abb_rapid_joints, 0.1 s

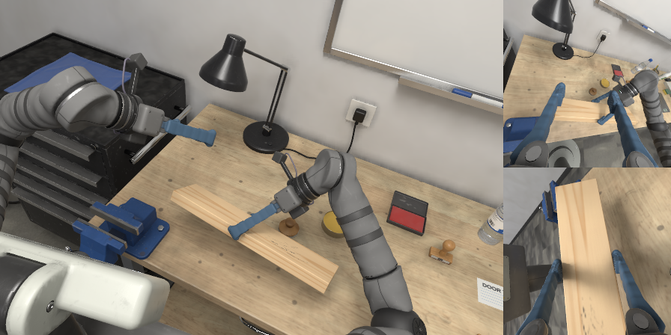R joints 60 38 -42 102 -112 121 -46, 458 -97 164, -29 62 -73, 83 -22 -51, 102. L joints 93 34 -47 129 -147 120 34, 475 52 388, 67 -42 -62, -32 -91 27, 90. Camera -64 -210 891, 69 16 -71, 31 -95 9
T_ROB_R: MoveAbsJ [60.3,38.2,-42.4,101.8,-111.9,120.6,-45.7], vmax, fine, tool0;
T_ROB_R: g_MoveTo 102.3;
T_ROB_L: MoveAbsJ [92.8,34.2,-47.0,128.5,-146.8,119.8,34.3], vmax, fine, tool0;
T_ROB_L: g_MoveTo 90.0;

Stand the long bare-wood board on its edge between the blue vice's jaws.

T_ROB_R: MoveAbsJ [62.3,31.1,-41.3,91.9,-109.7,121.7,-38.6], vmax, fine, tool0;
T_ROB_R: g_MoveTo 92.4;
T_ROB_L: MoveAbsJ [100.2,30.7,-58.4,123.9,-151.8,125.0,42.6], vmax, fine, tool0;
T_ROB_L: g_MoveTo 83.0;
